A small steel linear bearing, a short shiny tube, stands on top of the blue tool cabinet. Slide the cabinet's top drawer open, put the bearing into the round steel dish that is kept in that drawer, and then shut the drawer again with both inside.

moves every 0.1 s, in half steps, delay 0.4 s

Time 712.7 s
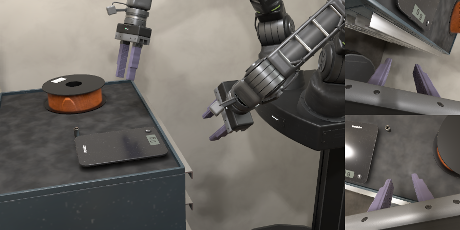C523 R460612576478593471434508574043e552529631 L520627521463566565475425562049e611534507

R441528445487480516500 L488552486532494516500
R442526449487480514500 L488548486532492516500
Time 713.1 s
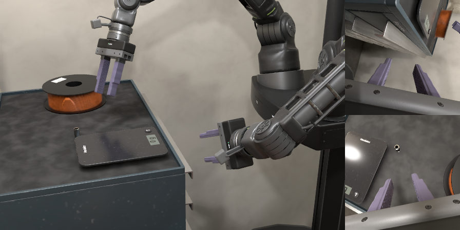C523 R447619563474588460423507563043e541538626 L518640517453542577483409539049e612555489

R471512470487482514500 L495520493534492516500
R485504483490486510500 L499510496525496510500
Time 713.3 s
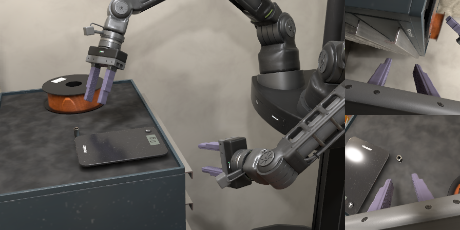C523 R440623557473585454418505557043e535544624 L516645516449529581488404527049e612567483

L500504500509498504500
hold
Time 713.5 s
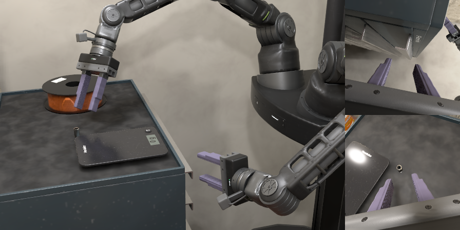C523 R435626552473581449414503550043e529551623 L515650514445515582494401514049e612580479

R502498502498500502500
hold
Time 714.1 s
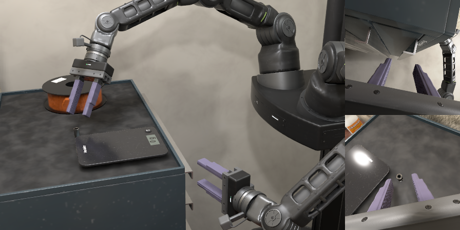C523 R432627548473576442410500543043e525557625 L514652513442500581500400500049e612594478

R503496505 L503494505
hold
R503496505
hold
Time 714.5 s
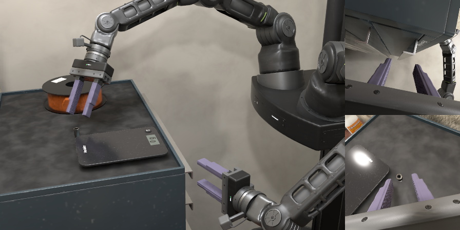C523 R431627548472576442410500543043e525557625 L514652513442500581500400500049e612594478

hold
R500514490500496500490 L482498507
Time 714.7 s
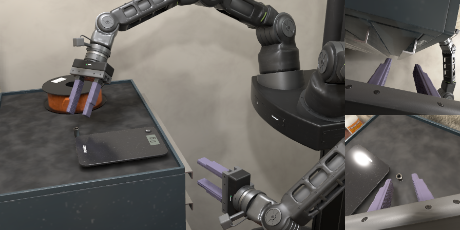C523 R432627548472576442410500543043e525556625 L515652513442500582500400500049e612594478

R498530477500492500500 L463496512
R497540471500490500500 L453496514
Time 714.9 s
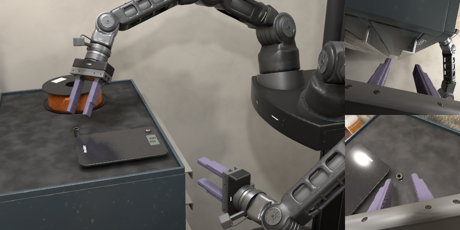C523 R432627549472576442410500543043e525556625 L515652513442500581500400500049e612594478

R497536471500490500500 L453496514
R496528477500490500500 L463496512500500502500
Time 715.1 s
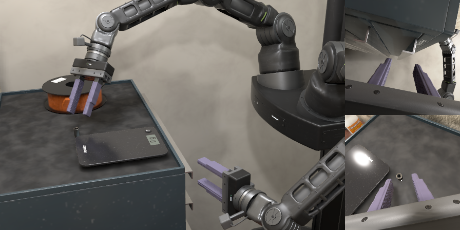C523 R432627549472576442410500543043e525556625 L515652513442500581500400500049e612594478

R499518486500492502500 L476496510
R501508494500494502500 L489498506
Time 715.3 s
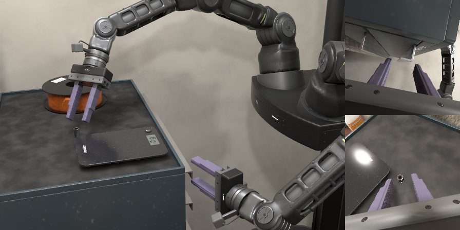C523 R431631545475577441408500539037e523560624 L509652514442500582500400500049e610595478

L497498504500500500500
L502498502
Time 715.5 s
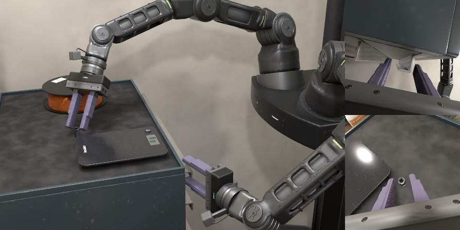C523 R431635542478577440407500536033e521567621 L504651516442500582500400500049e606596478

hold
R502498502500500500468 L502498500500500500460
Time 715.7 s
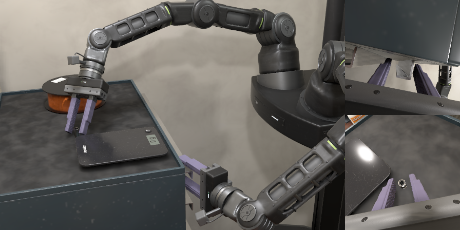C523 R430637540479577440406500533033e520572620 L502651516443500582501400500049e604597479

L502498502500500500460
L502498502500500500460
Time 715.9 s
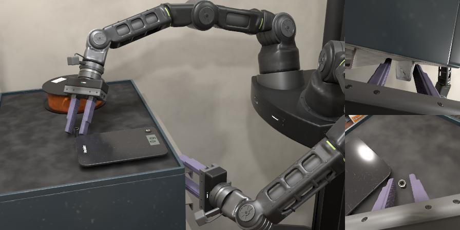C523 R430638540479577440405500532033e519573620 L501652516442500582500400500049e603597479

hold
L502498502498500500460
L502498502498500500465
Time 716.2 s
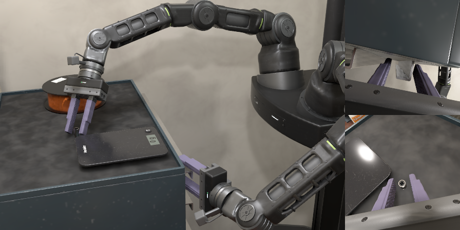C523 R430637540479577439405500532033e519573620 L501651516443499582500400500049e603597479

hold
L502500502500500500500
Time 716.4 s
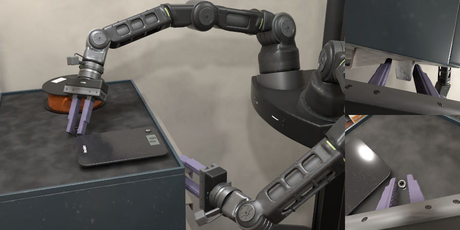C523 R430637540479577440405500532023e519574620 L501652516443499582500400499048e603598479

R504494503 L504500503
R504476503 L513500506
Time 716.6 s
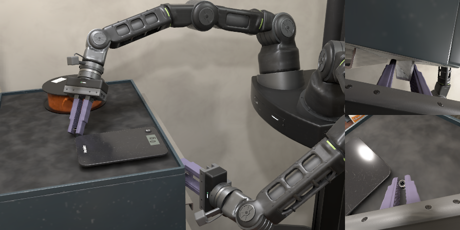C523 R430637540479577440405500532013e519574620 L502651516443500582500400500026e603597479

R509456506 L527500509
R532448512 L542500514
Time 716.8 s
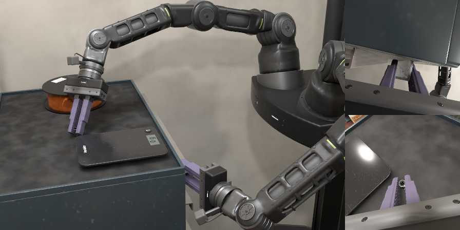C523 R430637540479577440405500532013e519574620 L501651516443500582500400500024e603597479

R558452518 L560500519
R575466522 L581500525
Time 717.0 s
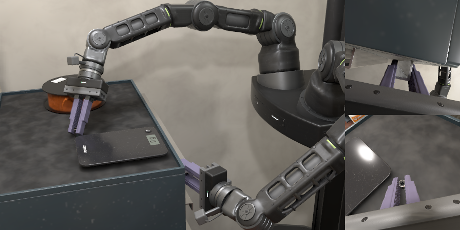C523 R430637540479577440405500532013e519573620 L501651516443500582500400500024e603597479

R583484525e548414527 L597500527
R585494525500500498500 L602500530e570478504
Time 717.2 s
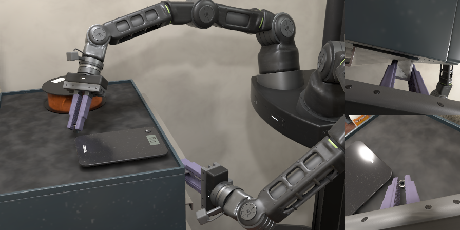C523 R430633540479577439405500532013e520570620 L503651517442500582500400500024e605596478

R585498525 L605500529
R585500525 L605500529
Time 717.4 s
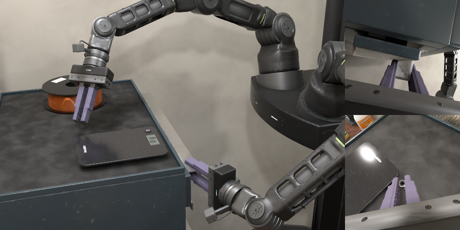C523 R436628542479577439405499532013e524559623 L509651518442500582500400500024e609594478

R585500525 L605500529
R583498523 L604500531
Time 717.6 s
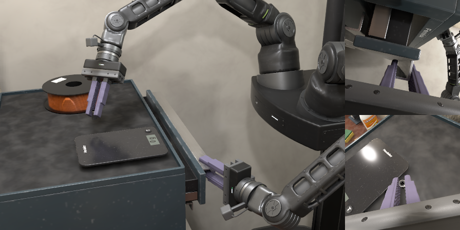C523 R445626544479576439405499532013e530548627 L519651521442500581500400500024e617591478

R583498523 L603500528
R577500522 L595500527
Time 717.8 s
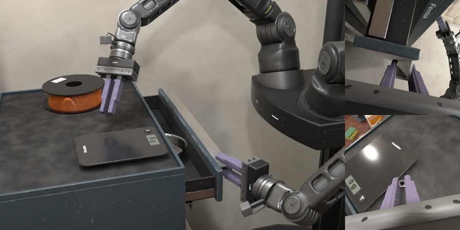C523 R454625546479576439405499533013e535540631 L530651524442500581500400500024e625588479

R568500520 L585500525
R550500515 L566500520
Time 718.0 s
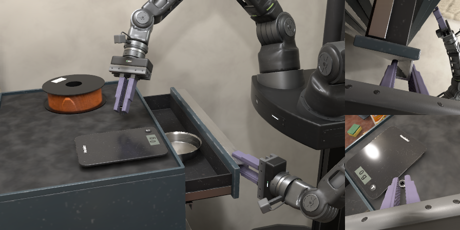C523 R463625549479576439406500533013e539535635 L541651527441500581500400500024e632584481

R534498512 L544500514
R517500507 L523500508
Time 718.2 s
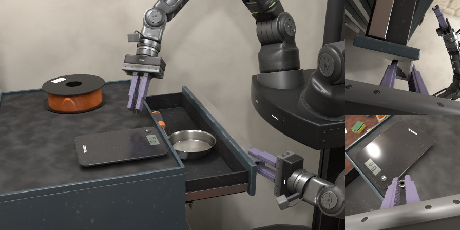C523 R473625551479577439405500533013e544531640 L551651530441500581500400500024e638581483

R506498503
hold
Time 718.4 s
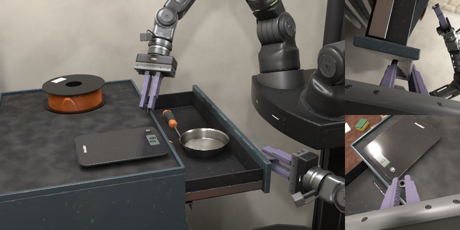C523 R480625553479577439405500532013e548528643 L561651532441500581500400500024e642578486

hold
R528500511500492500500
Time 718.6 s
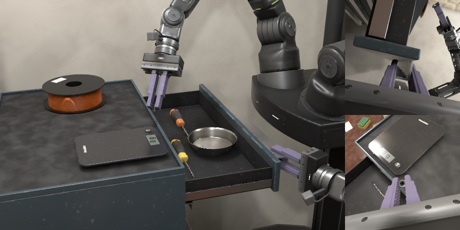C523 R484625555479577439405500532013e549526645 L566651534441500581500400500024e644577487

R557502520500484500500
R582504531500482500500e529490542
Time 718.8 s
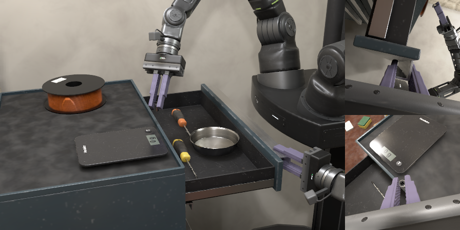C523 R485625555479577439405500532013e550526645 L567651534442500581500400500024e644576487

R597510536500480500500e535488545
R601518536500480500500
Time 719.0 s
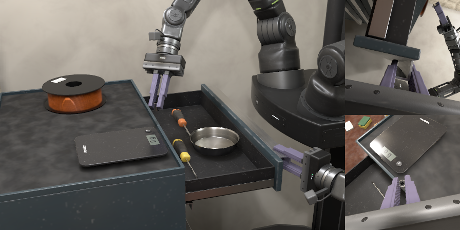C523 R485625555479577440405500532013e550526645 L567651534442500581500400500024e644576487

R598528534500480498500
R592544533500480498500
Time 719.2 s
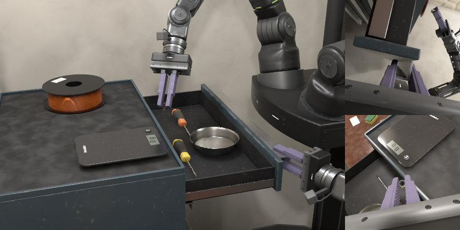C523 R493626557484577438403500525013e551525649 L567651534442500581500400500024e644576487

R582558529500480498500
R563568523498482498500
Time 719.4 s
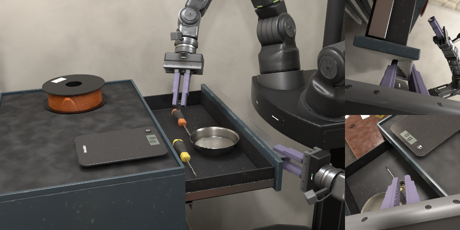C523 R504627561488577437402499518013e555524654 L567651534442500581500400500024e644576487

R542572516498482500500
R523560510500480500500
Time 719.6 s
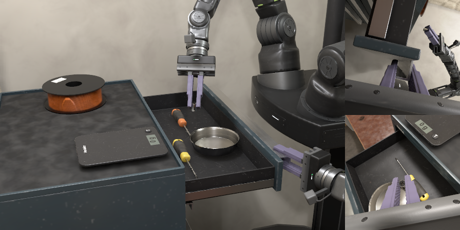C523 R515631565493577436401499511013e558523658 L567651534442500581500400500024e644576487

R511542504500480500500e460522485
R506522503
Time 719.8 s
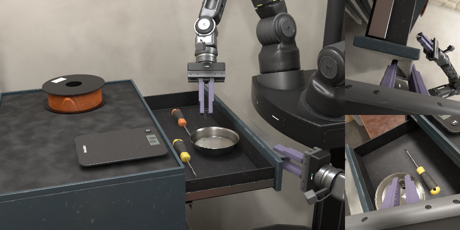C523 R523638568498577436400500503013e556524661 L567651534442500581500400500024e644576487

hold
hold
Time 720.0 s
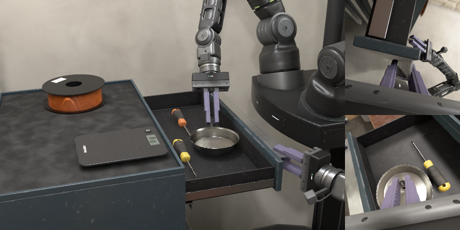C523 R526645569501577436400500498013e550527661 L567651534442500581500400500024e644576487

hold
hold
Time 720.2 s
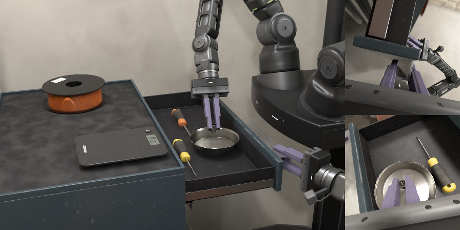C523 R528650569507577436401501490013e545530659 L567651534442500581500400500024e644576487

hold
R500500500
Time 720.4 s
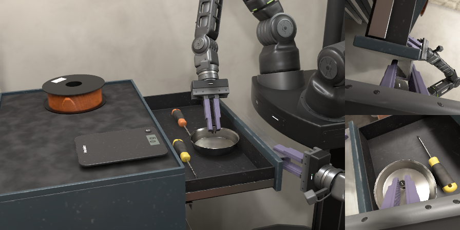C523 R528650569507577436401500490013e544531659 L567651534442500581500400500024e644576487

hold
R500498502
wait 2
R502514502
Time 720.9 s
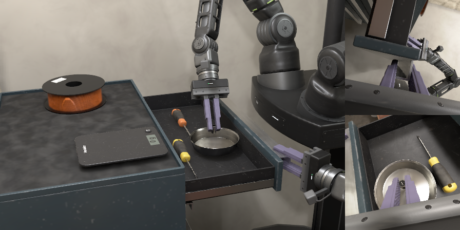C523 R528650569507577436401500490013e544531659 L567651534442500581500400500024e644576487

R502530502
R500538502
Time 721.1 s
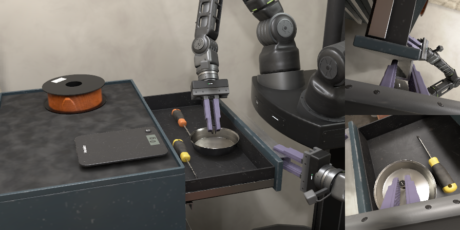C523 R528650569507577436401500490013e544531659 L567651534442500581500400500024e644576487

R500538502500500502500
R502532502
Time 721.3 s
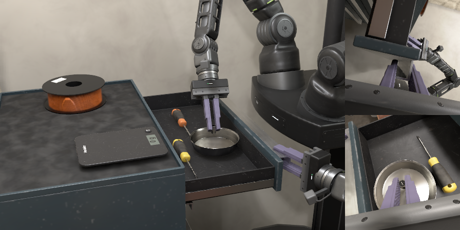C523 R527650569507577436401500490013e544531659 L567651534442500581500400500024e644576487

R502520502
R502508502
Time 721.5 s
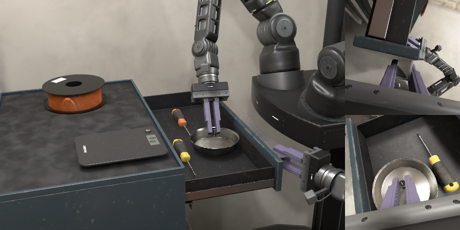C523 R528654569507577436401500490013e540533659 L567651534442500581500400500024e644576487

hold
hold
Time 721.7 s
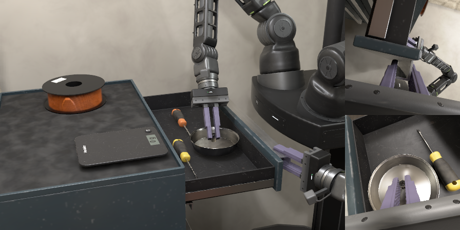C523 R527658569507577436401500490013e535538661 L567651534442500581500400500024e644576487

R502502502500500500519
hold
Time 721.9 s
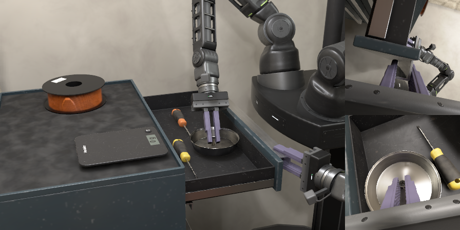C523 R528661569506577436401500490013e532542664 L567651534442500581500400500024e644576487

hold
hold
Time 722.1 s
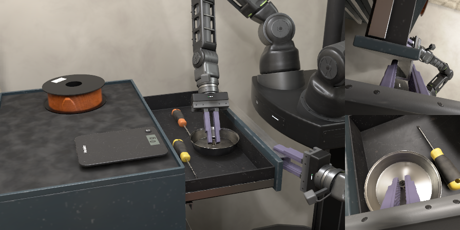C523 R528661569506577436401500490013e531542664 L567651534442500581500400500024e644576487

hold
hold
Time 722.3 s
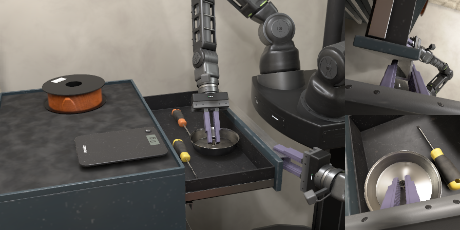C523 R528661569506576436401499490013e531542665 L567651534442500581500400500024e644576487

R500494502
R500472502
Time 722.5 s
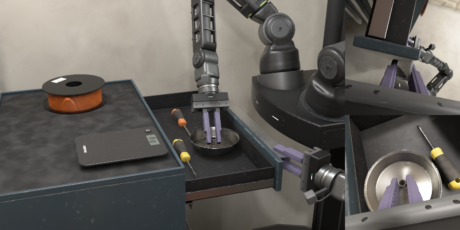C523 R528661569506577436401500490024e531543665 L567651534442500581500400500024e644576487

R502444500
R502416500
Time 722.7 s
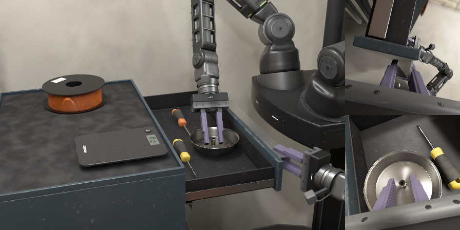C523 R528661569506577436401500490032e531543665 L567651534442500582500400500024e644576487

R502398502
R504396503
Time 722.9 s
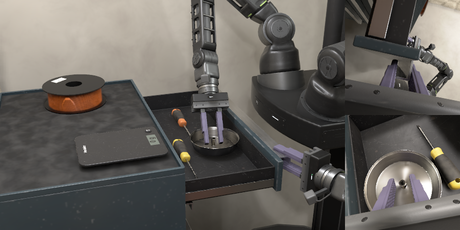C523 R527661569506577436401500490032e531542664 L567651534442500582500400500024e644576487

R502406502
R500430502
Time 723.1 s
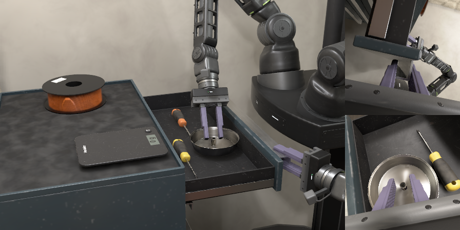C523 R527655569506577436401499490032e539535660 L567651534442500582500400500024e644576487

R500454502
R500476502
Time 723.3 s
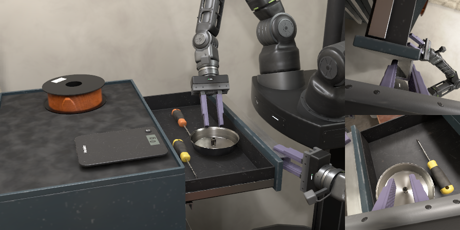C523 R527644569506577436401499490032e550527660 L567651534442500582500400500024e644576487

hold
hold
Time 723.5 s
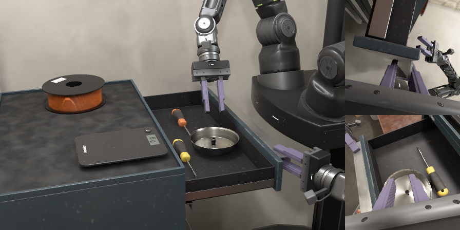C523 R528633569506577436401499490032e560523663 L567651534442500582500400500024e644576487

hold
L476500496
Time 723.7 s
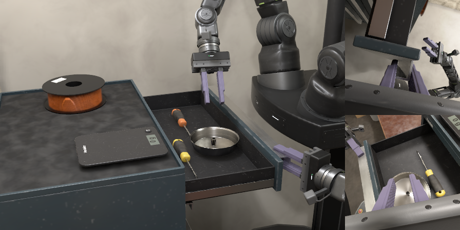C523 R528628569506577436401499490032e563522665 L567651534442500582500400500024e644576487

L450500487
L414500479
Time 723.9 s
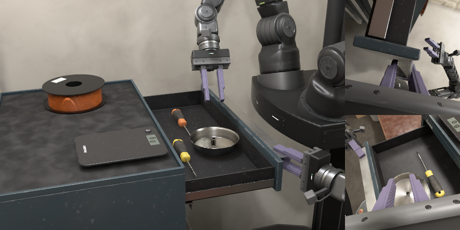C523 R528627569506577436401499490032e564522665 L567651534442500582500400500024e644576487

R498500500 L397500473
L390500470
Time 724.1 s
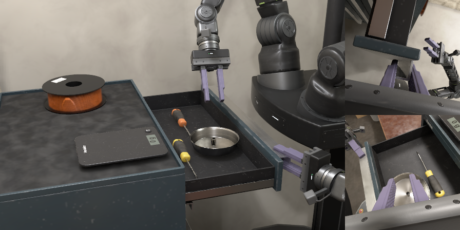C523 R528627569506577436401500490032e564522665 L567651534442500582500400500024e644576487

L390500470e443540478
L392500470
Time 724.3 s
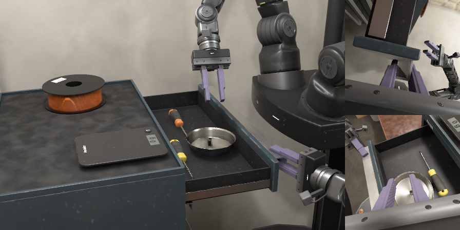C523 R528627569506577436401499490032e564522665 L562651533442500582500400500024e642578486

L393500471
L393500471
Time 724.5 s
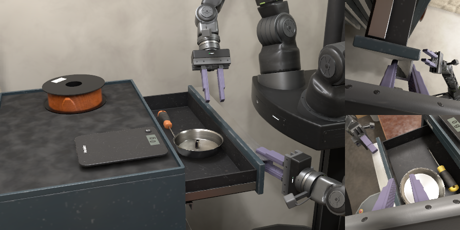C523 R528627569506577436401499490032e564522665 L554651531443500582500400500024e636581483

L397500473
L413500476
